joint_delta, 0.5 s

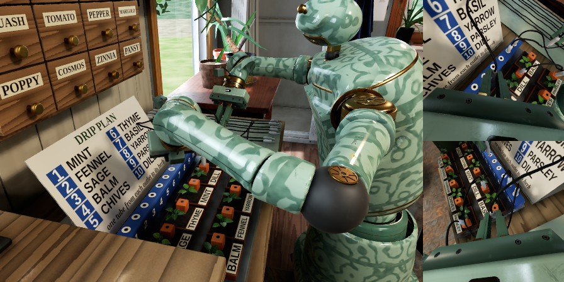R joints 111 29 -77 125 -128 74 12, 505 48 105, 26 63 -73, 92 -39 -1, 12. L joints 110 70 -76 105 -85 74 -57, 602 251 105, 26 -64 -72, -92 -38 0, 11. Torso joints 86. Base. Camera 422 882 463, 11 -89 -44, -99 -12 -1

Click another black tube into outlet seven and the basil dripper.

R492460486460481491503489 L489469496502481472537489 B500500500
